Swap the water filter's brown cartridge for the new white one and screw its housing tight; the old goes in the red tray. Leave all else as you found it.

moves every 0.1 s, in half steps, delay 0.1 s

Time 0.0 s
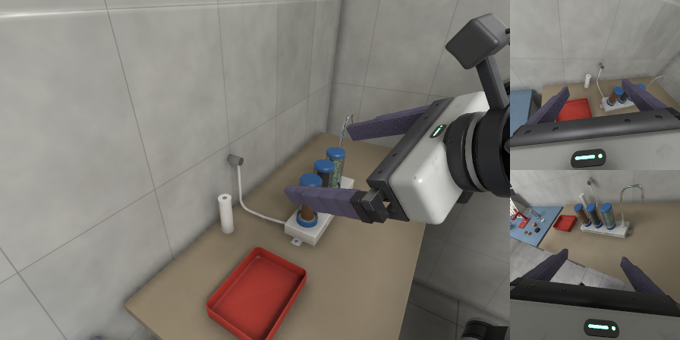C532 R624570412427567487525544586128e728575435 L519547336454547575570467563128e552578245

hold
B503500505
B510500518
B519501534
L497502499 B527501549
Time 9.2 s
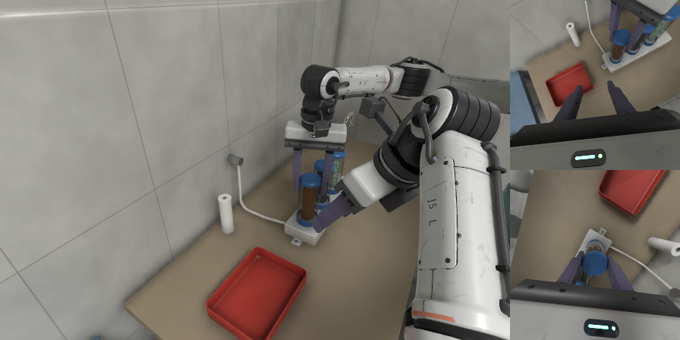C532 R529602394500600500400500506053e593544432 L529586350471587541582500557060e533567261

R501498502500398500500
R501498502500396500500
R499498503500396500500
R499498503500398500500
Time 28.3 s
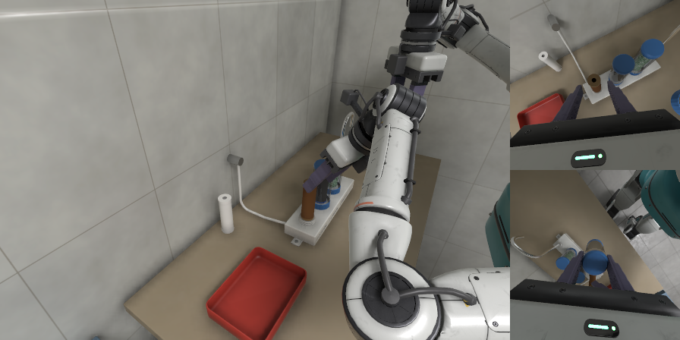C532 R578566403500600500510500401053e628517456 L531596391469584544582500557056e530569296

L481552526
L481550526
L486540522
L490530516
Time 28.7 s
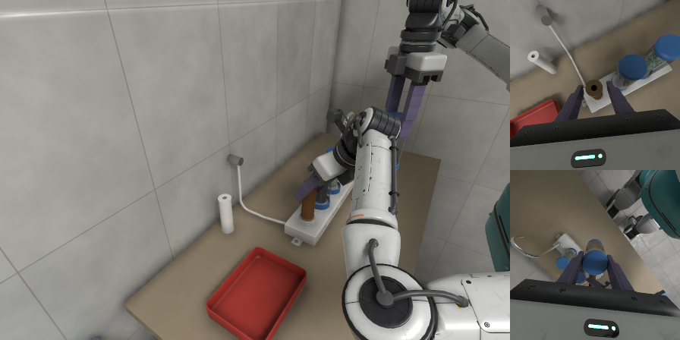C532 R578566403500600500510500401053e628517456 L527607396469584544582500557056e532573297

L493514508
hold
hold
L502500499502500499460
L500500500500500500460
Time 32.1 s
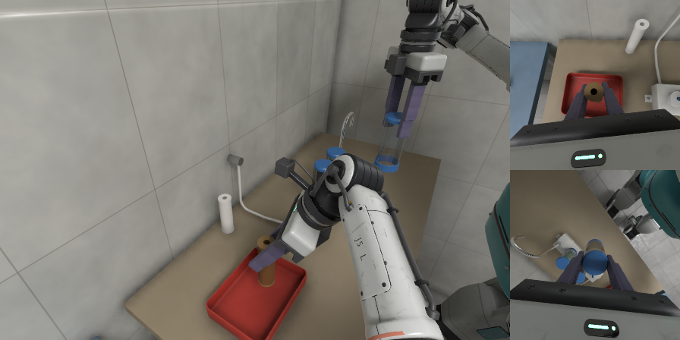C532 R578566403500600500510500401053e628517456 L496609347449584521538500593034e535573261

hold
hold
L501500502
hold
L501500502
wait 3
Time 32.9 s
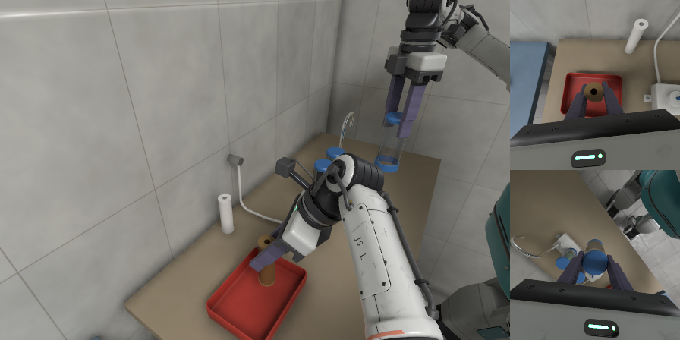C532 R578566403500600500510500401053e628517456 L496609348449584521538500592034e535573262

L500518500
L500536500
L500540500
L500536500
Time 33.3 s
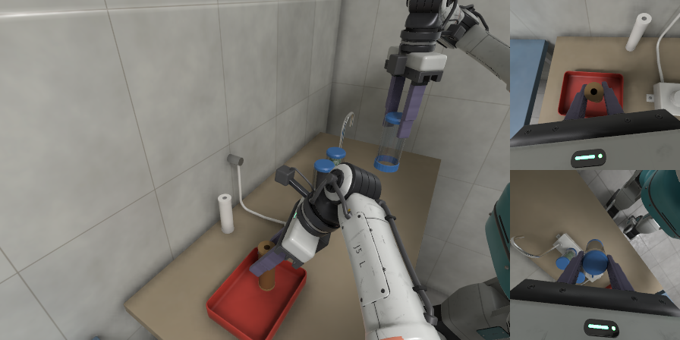C532 R578566403500600500510500401053e628517456 L496615348449584521538500592034e536575261

L500528500
L500520500500500500526
L500510500
hold
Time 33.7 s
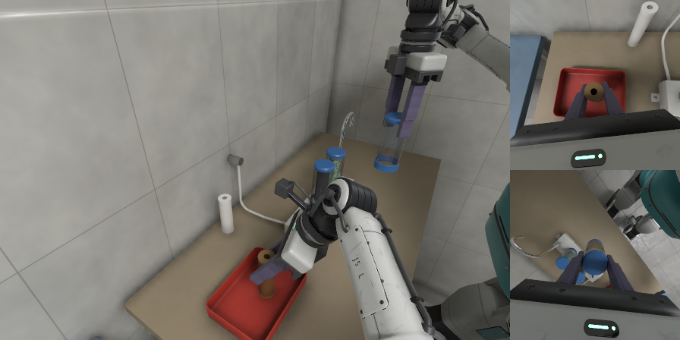C532 R578566403500600500510500401053e628517456 L496620348449584521538500592039e536577260

hold
hold
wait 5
L499500498
hold
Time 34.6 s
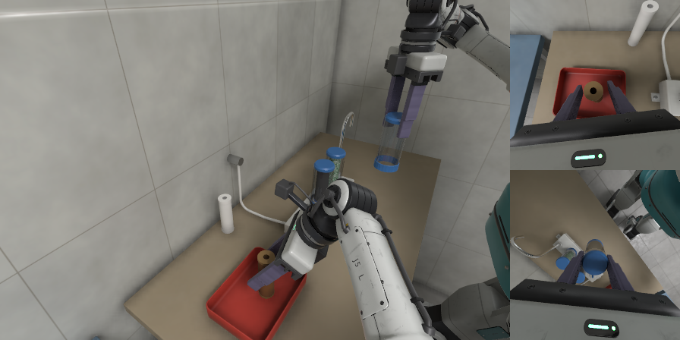C532 R578566403500600500510500401053e628517456 L496620348449584521538500592060e537577260

hold
hold
L515476493
L529450491500500500512
L529430504
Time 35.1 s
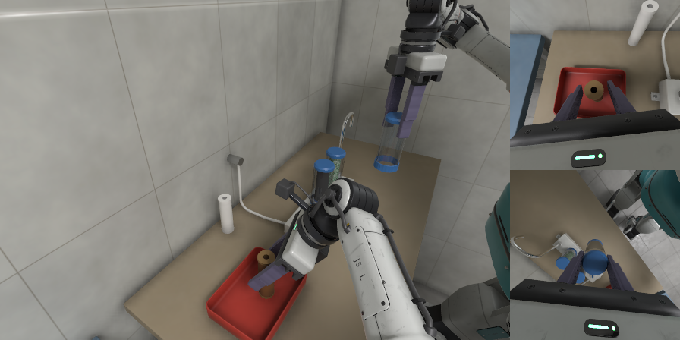C532 R578566403500600500510500401053e628517456 L498616347449584521538500592060e536575260

L516428526500502500500
L487450559501506502500
L460476585501508502500
L447490595501508502500
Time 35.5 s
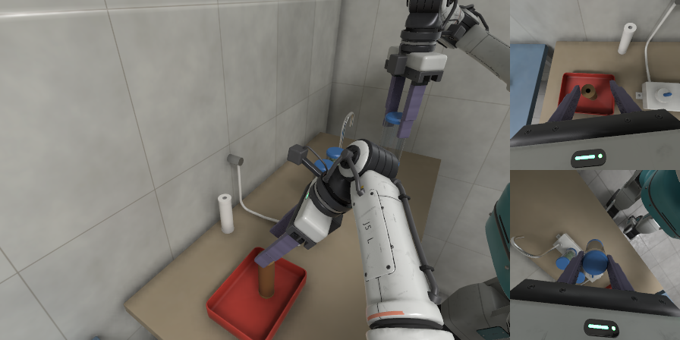C532 R578566403500600500510500401053e628517456 L498604356449583523541500591072e531571272

L445490596503508503500
L447490595504508505500
L447490595503508505500
L445492596502508504500
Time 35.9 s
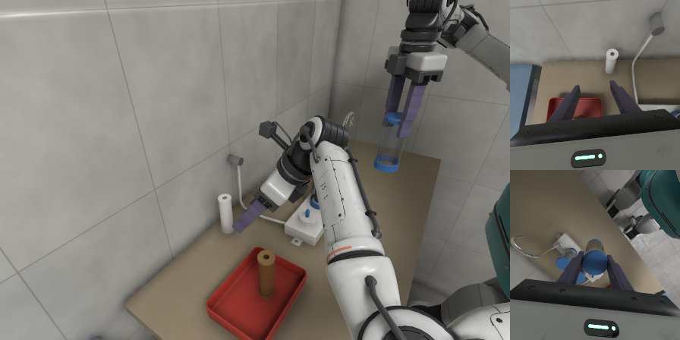C532 R578566403500600501510501401053e628517456 L487602377449582527546500589072e529569290

L448492592502508504500
L460492571503506505500
L472494548
L482498524503502503500
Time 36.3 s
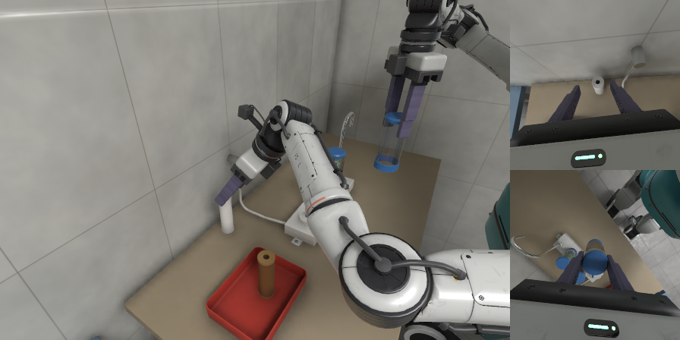C532 R578566403500600500510500401053e628517456 L477600394449581529550500587072e531564306

hold
L500500500
hold
L500500500
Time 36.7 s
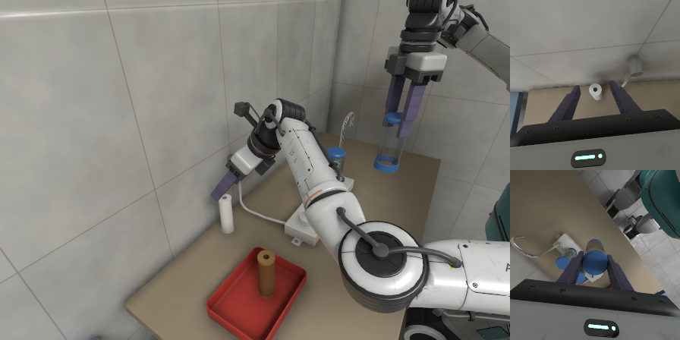C532 R578566403500600500510500401053e628517456 L476600396449580530551500586072e531564306

hold
L496510502500500500494
L493528503
L489544505
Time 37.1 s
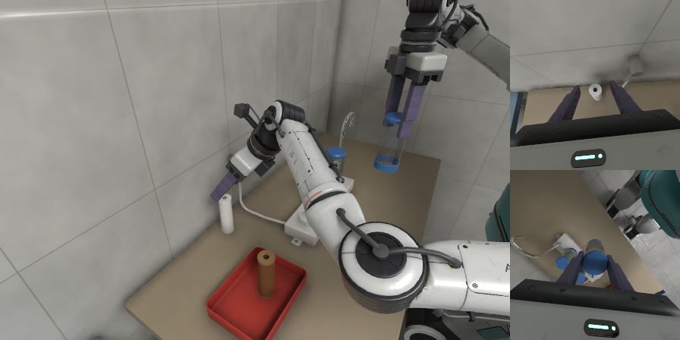C532 R578566403500600500510500401053e628517456 L475603396449580531551500586071e531566306

L487552506
L488554508
L487556506
L487550506
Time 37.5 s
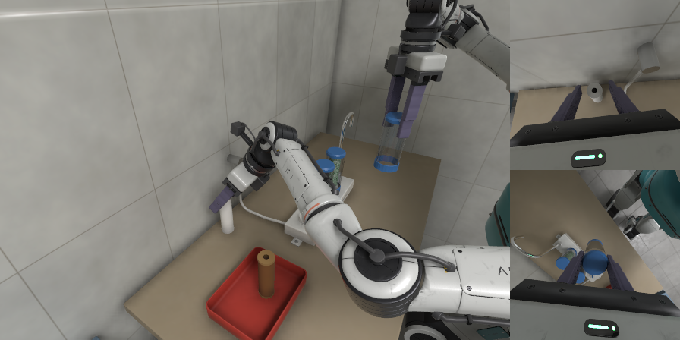C532 R578566403500600500510500401053e628517456 L472615398449580530551500586066e533570308

L491538504
L495522503
L498508501
hold
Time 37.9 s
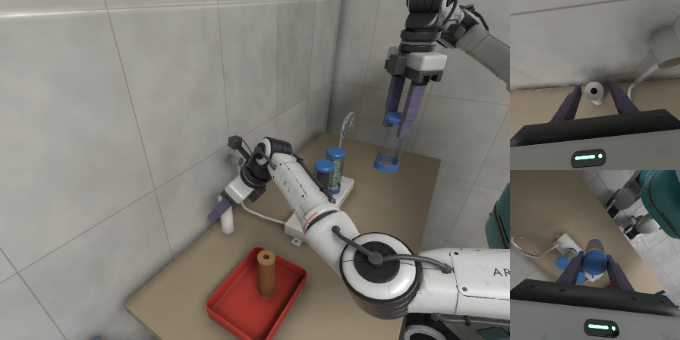C532 R578566403500600500510500401053e628517456 L470620398449580530551500586066e534572309

L500500500500500500460
L499500498500500500460
L500500500500500500460
L500500500
hold
L500500500500500500460
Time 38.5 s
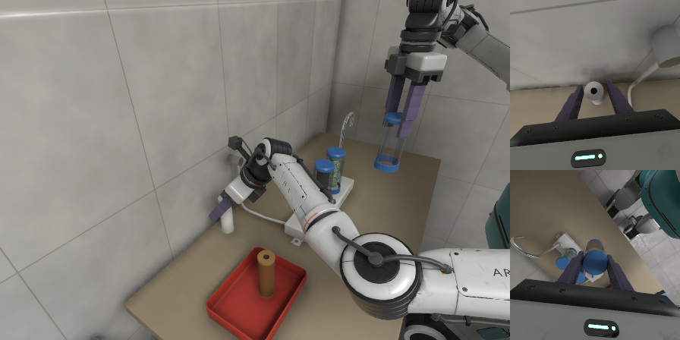C532 R578566403500600500510500401053e628517456 L470621398449580530551500586035e534572309

L500500500500500500490
L500500500500500500490
L500500500500500500490
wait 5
L500472500
L505446497
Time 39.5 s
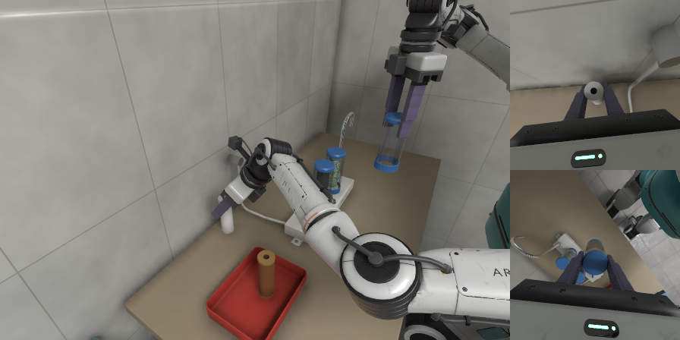C532 R578566403500600500510500401053e628517456 L470618399449580531551500586034e534571309

L532434488500506500500
L561440479500512500500
L579452470499516498500
L588464466499518498500
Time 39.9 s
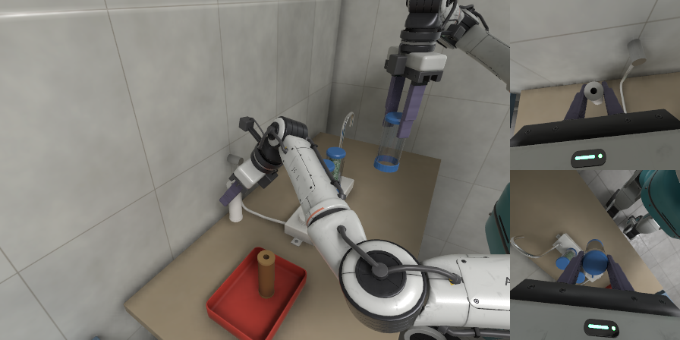C532 R578566403500600500510500401053e628517456 L482605394451580535557500582034e531569300

L594472465499518498500
L594472465499518498500
L595472467499518498500
L596472473499520498500
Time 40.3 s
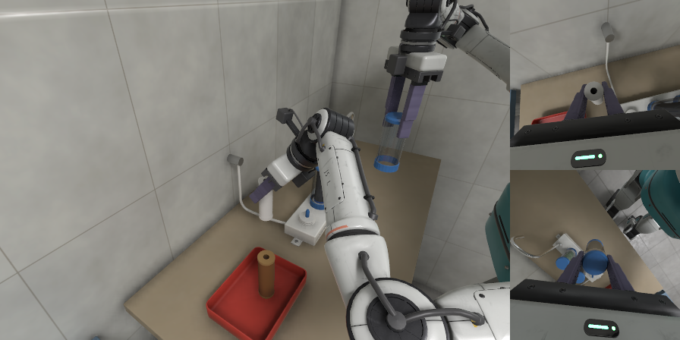C532 R578566403500600500510500401053e628517456 L503599387456580541568500573034e530570288

L595478496497520499500
L592484522497522499500
L579494552499522498500
L557506566499518498500
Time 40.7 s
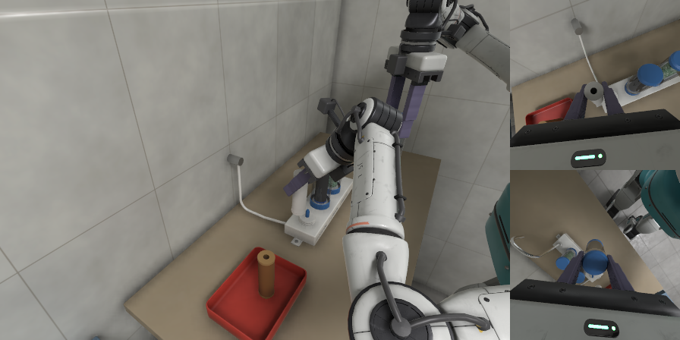C532 R578566403500600500510500401053e628517456 L522595391463580547579500561034e530569292

L531522547500510500500
L512530521
L504522505502502499500
hold
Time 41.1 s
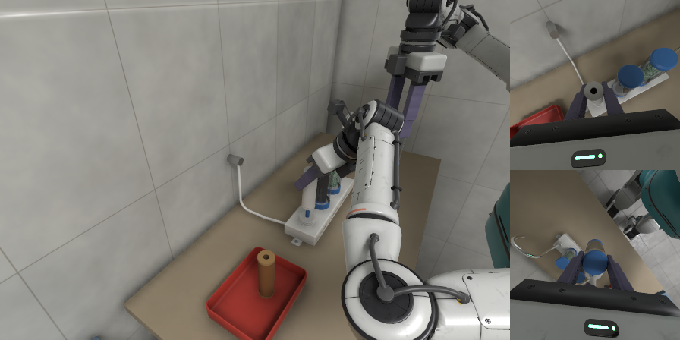C532 R578566403500600500510500401053e628517456 L526600398466580549582500558034e531571297

hold
L500512500
L500522500
L499528498
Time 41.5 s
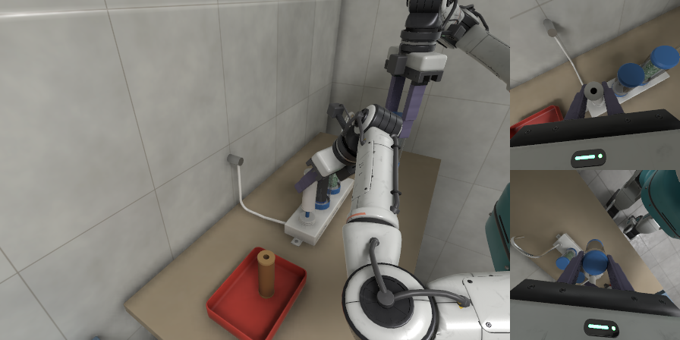C532 R578566403500600500510500401053e628517456 L526602398466580549582500557034e531572296

L500528500
L500526500
L500524500
L500514500
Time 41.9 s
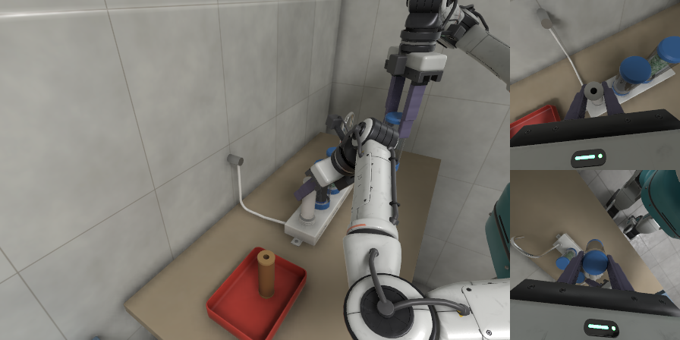C532 R578566403500600500510500401053e628517456 L526608398466580549582500557034e532575295

hold
hold
L499504498500500500522
hold
hold
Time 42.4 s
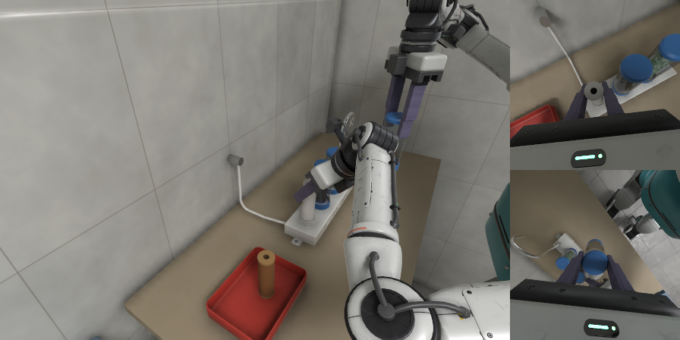C532 R578566403500600500510500401053e628517456 L526608398466580549582500557039e532575295

L500502500
hold
hold
L506488493e501500502
L513466481e497494495
